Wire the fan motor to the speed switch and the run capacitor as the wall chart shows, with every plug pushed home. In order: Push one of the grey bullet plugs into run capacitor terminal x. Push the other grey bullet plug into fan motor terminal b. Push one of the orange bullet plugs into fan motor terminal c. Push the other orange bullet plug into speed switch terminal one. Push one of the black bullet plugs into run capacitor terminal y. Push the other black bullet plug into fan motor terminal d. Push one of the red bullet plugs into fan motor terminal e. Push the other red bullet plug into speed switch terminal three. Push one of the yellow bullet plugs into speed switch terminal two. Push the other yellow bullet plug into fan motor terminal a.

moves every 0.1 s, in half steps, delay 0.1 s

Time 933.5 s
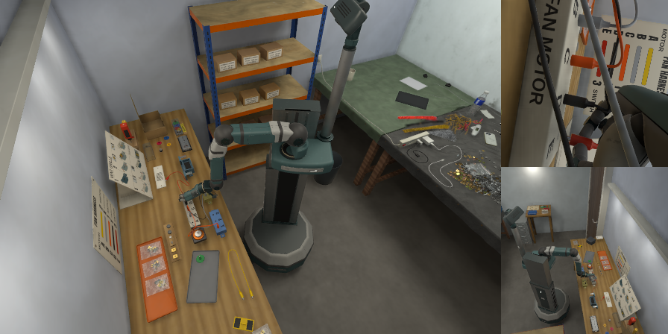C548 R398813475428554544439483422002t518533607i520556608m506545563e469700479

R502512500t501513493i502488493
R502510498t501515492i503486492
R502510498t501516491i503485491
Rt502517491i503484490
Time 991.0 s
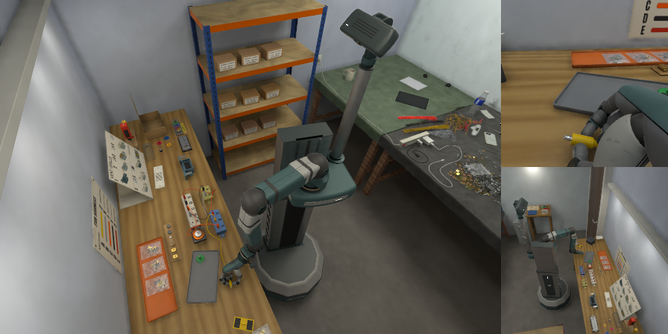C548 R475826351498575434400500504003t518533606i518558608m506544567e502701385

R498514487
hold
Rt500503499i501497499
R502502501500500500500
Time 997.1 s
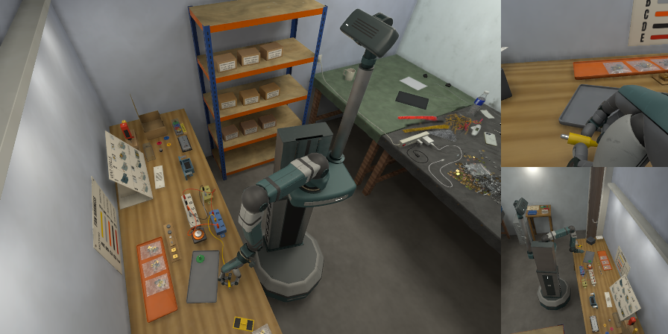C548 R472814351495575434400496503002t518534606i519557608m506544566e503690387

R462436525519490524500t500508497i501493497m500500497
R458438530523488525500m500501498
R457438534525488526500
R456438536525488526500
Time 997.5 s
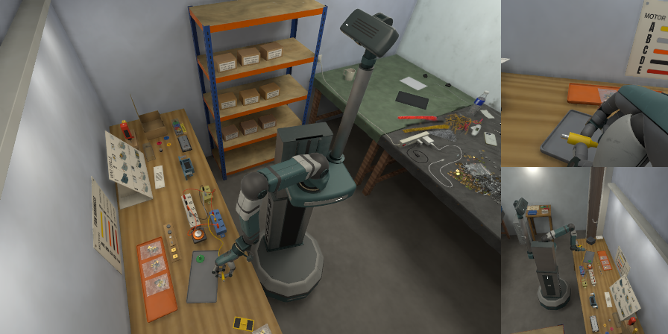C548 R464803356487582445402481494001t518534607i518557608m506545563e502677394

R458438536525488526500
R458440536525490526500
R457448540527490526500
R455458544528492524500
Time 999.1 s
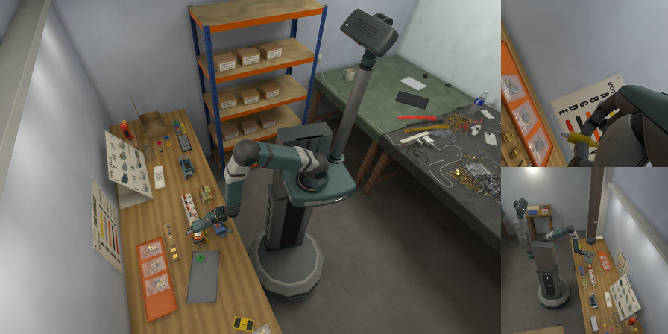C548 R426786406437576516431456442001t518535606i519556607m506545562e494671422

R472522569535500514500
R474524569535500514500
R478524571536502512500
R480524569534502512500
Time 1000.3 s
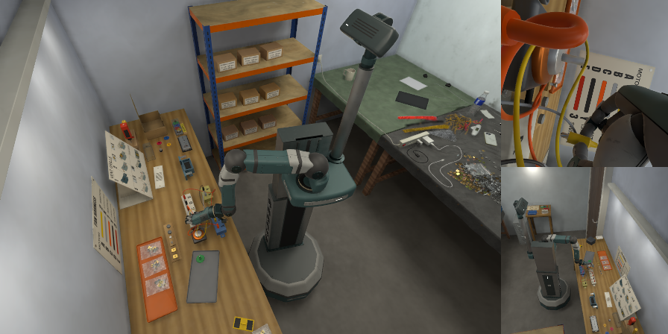C548 R416806435426547549437478426001t518534606i519556608m506545562e484697433

hold
hold
R497504503495502490500
R494506506492504480500
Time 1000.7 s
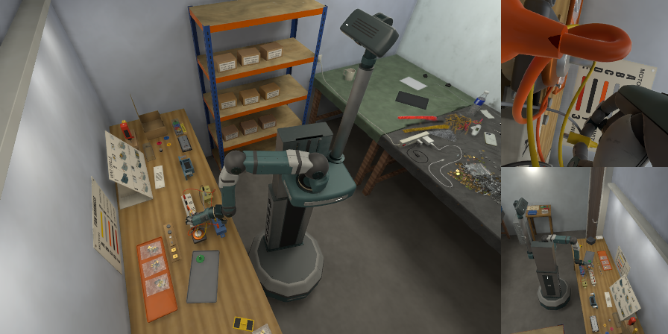C548 R416807435428549549436479426001t518534606i519556608m506545562e484696434

R491508508491506478500t500508496i501492496
R494512506492506480500
R497516503494504487500
R500518500
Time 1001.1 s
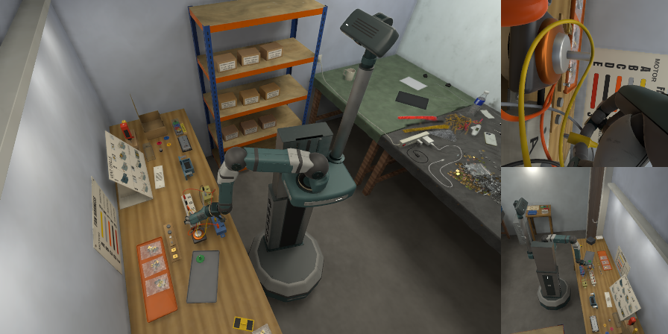C548 R415810437437561548431483430001t518534606i519556608m506545562e484693435

R501516498
R499512497
R501510498
R500508500
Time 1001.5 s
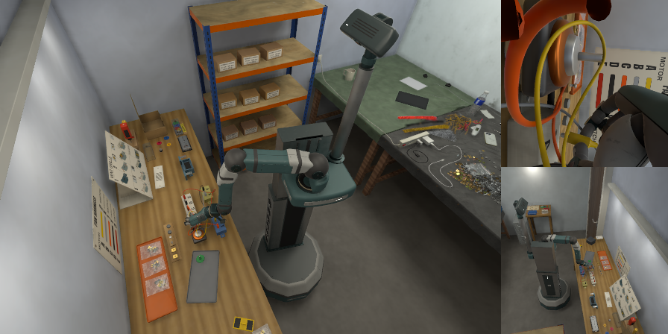C548 R415813437437562548431483430001t518534606i519556608m506545562e484696435

R500506500
R500506500
R500506500
hold
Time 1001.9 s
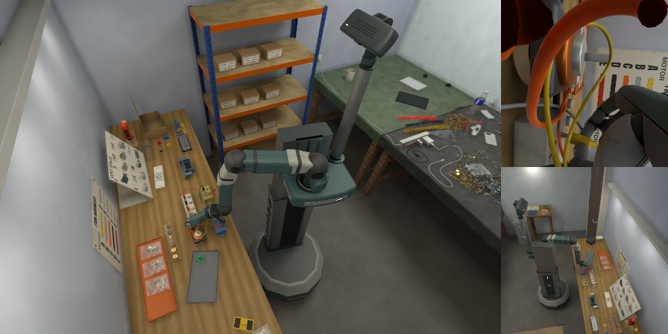C548 R415814437437561548431483430001t518535606i519556608m506545562e484697435

hold
Rt501509496i501491496
Rt501511495i502490495
Rt501512494i502488494
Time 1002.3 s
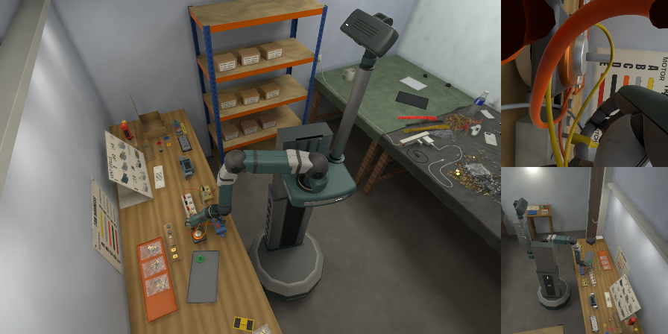C548 R415814437437562548431483430001t518535606i521556608m506545562e484697435

Rt501514493i501487492
Rt501515492i500485491
Rt502513493i500487492
Rt501511494i499489494
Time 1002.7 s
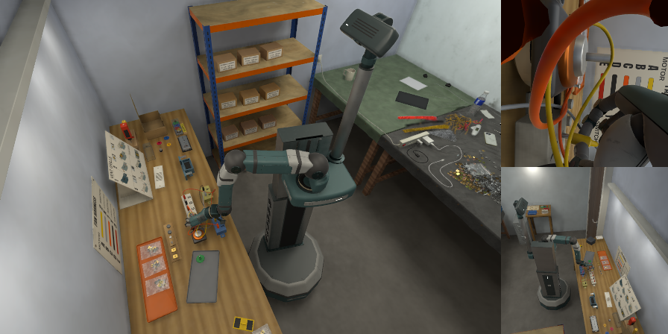C548 R415814437437562548430483430000t517535606i519556608m506545562e484697435

R501502498t501508496i501492496
R501502496t501504498i501496498
R504502495500498500500m500500501
R506502496i501495498
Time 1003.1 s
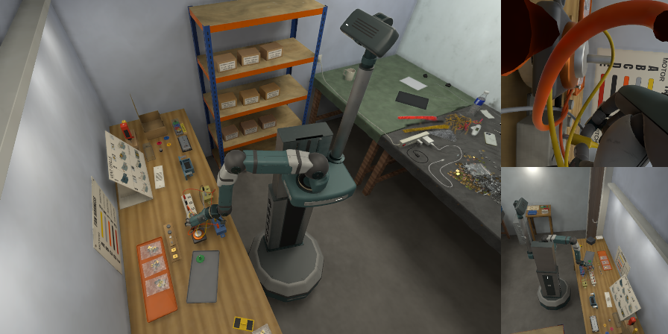C548 R415815436437562547431483430002t517534606i519557608m506545562e484697434

R504502495
Ri501494497
Rt501506498
R502502501t501507497i501493497
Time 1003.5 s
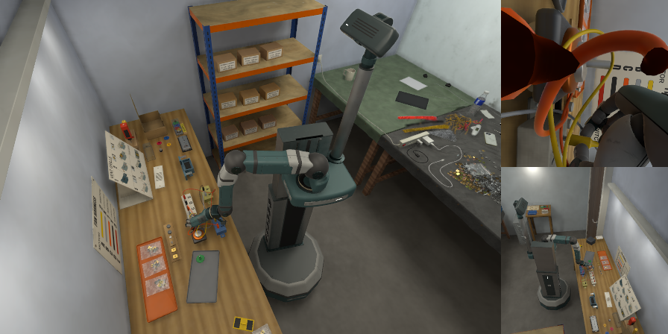C548 R415815435437562547431483429002t517534607i519557608m506545563e484697434

hold
Rt502511495i502490495m500500501
Rt503518490i503483489
R502502501499500502500t504524484i504478483
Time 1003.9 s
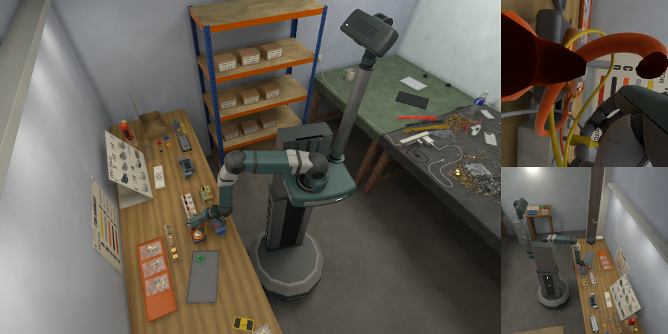C548 R416815435437562547431483429001t517535607i520556608m506545564e484697434

R504502499496502505500
R505502498493502508500i504479485m500500499
R505508498
R504512499
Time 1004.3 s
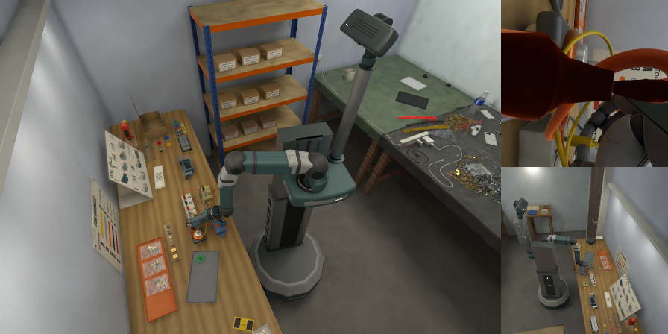C548 R416815435435560546431478431000t515535607i519555607m506545563e484699434

R504516501
R502518501
R504520501
R504520501
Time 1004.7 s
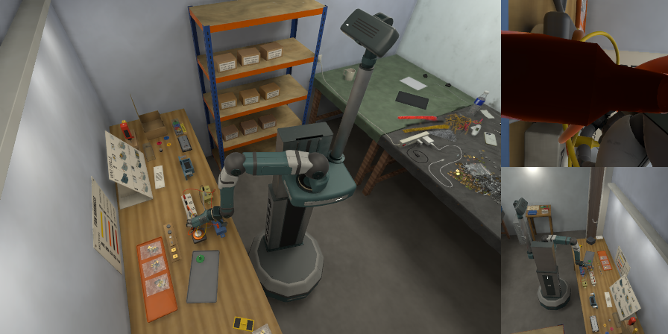C548 R416817435435560546431478431000t514536606i519555607m506545563e483701434

R504514501
hold
hold
R504506501t507522486i505480486
R504498501t506513493i503488492m500499503
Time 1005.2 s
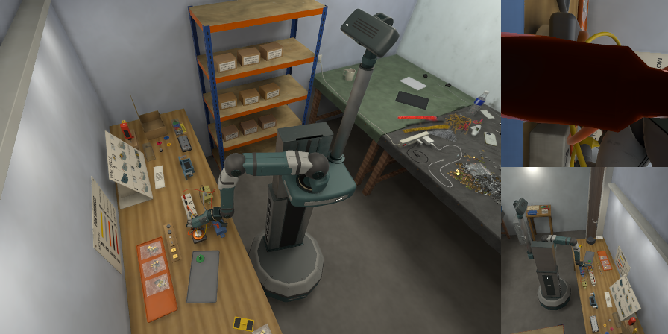C548 R416817435435560546431478431000t514536606i519556607m506545563e483701434

Rt504501498i500502498m500499507
Rt503494500i499509500
Rt503493500i499509500
Rt502493501i499507501m500500502
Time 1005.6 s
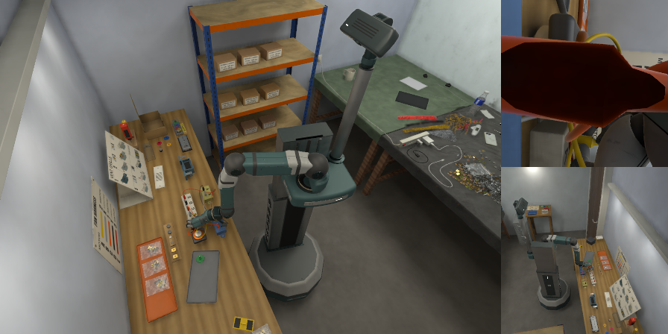C548 R417817435435560546431478431007t517531606i518563607m506544570e483701434

Rt501497501i500503501m500500502
Ri500500501m500500503
R501498498t499494500i499504500m500500503
R506488496m500500504
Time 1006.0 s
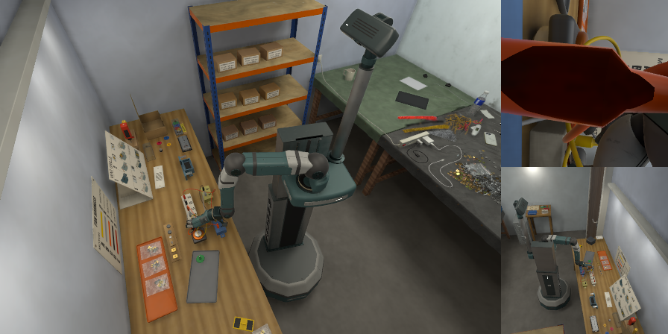C548 R417817435435560546431478431013t518527607i517566608m506544572e483701434

R511478491t499494499
R519468488500498500500i500501500m500500501
R523462482500496500500t500501500
R525456481500496500500
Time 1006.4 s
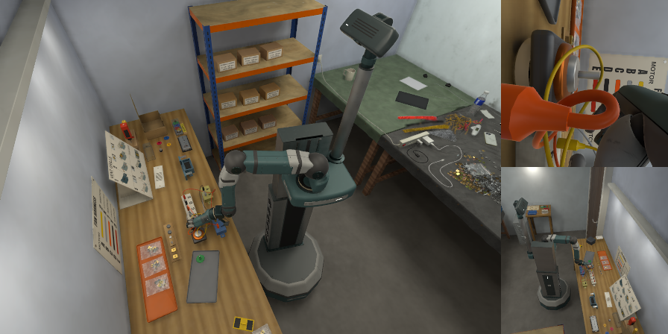C548 R420810433434561545432478430020t517522606i517570608m506544575e484694432

R525450483500496500500t500502500
R521438488t500501500
R517430493502498501500t500501500
R515430501506498502500
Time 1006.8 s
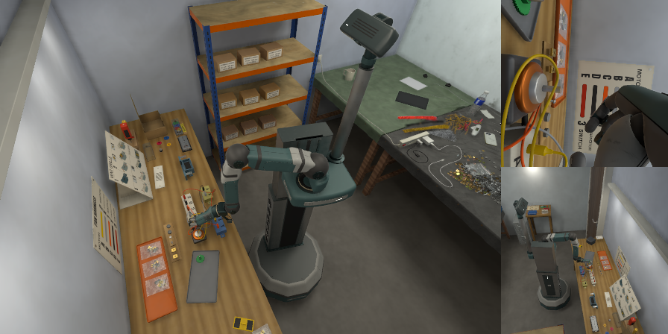C548 R425797430433560543434478428018t517524606i517570608m506544575e488681431

R514438509511496504500
R521458518519496506500
R530480525525494508500
R535496529531494508500
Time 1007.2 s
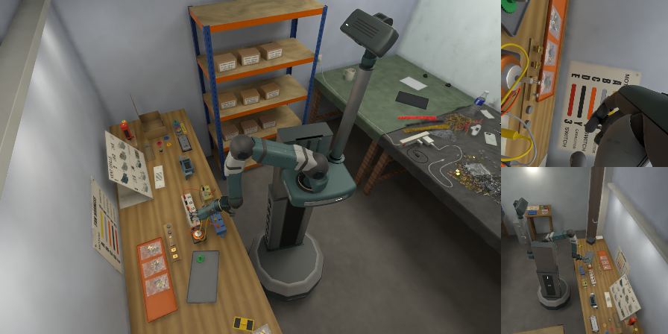C548 R430788433429552548437485423017t517524606i517570608m506544575e491673432

R538504530535494510500
R540508531535494510500
R540508531535494510500
R538508530535496510500
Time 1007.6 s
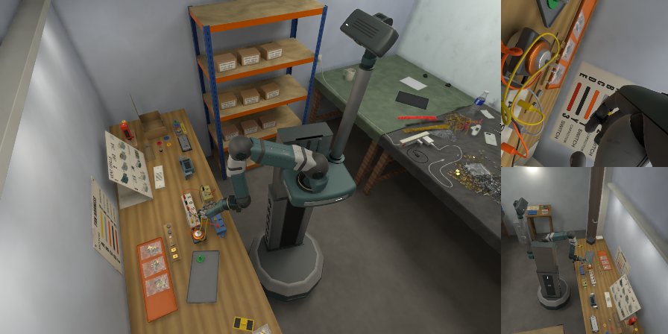C548 R438788439424534555442501419017t517524606i517570608m506544575e489678434

R539508528535496510500
R542508527535496510500
R540506526535496510500
R540508526535498510500
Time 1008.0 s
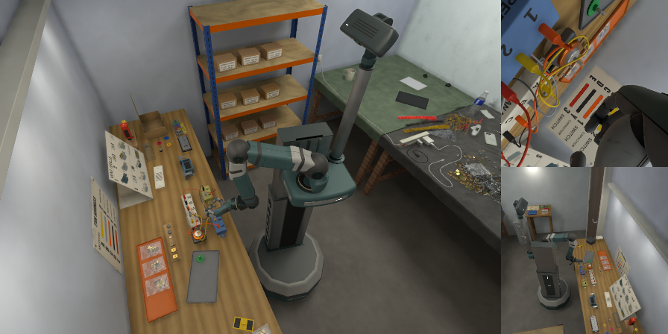C548 R446789445420513559444518419017t517524606i517570608m506544575e486686437

R540508526535498508500
R540508524535498508500
R539508522533500507500
R531506519528500505500
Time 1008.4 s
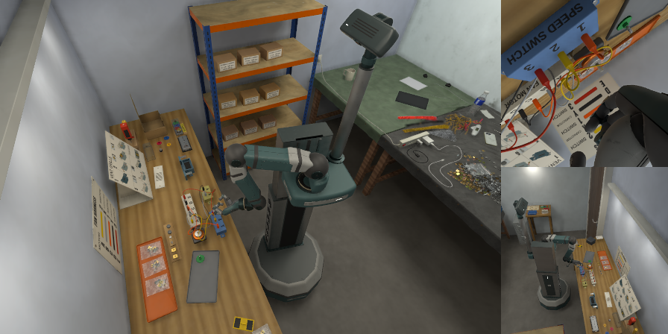C548 R454790449419494558443535425017t517524606i517570608m506544575e484695440

R525504515521500505500
R514502509513500505500
hold
R499500502500500500500
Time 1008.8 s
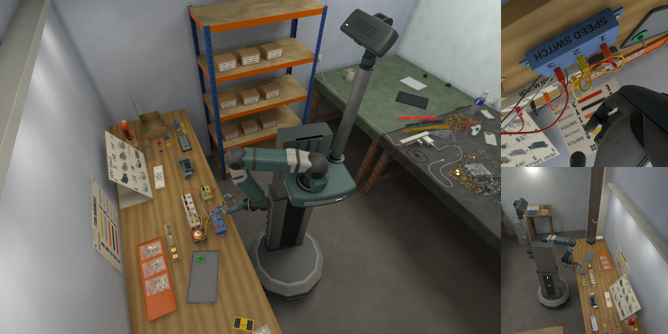C548 R458790451419485557442541429017t517524606i517570608m506544575e484699441

hold
hold
hold
hold
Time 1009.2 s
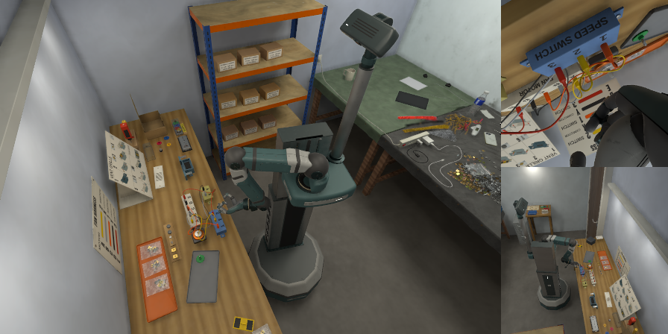C548 R458790451419486558442541429017t517524606i517570608m506544575e484699441

hold
hold
hold
hold
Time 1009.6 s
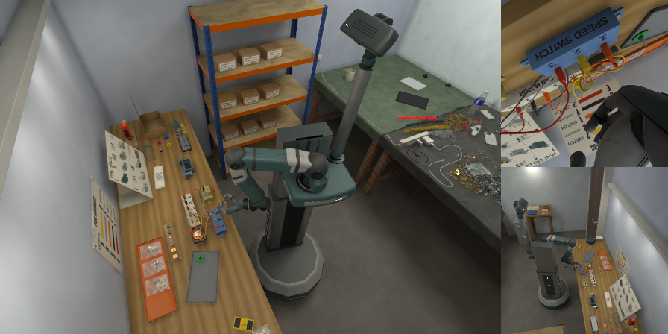C548 R458790451419486558442541429017t517524606i517570608m506544575e484699441

done
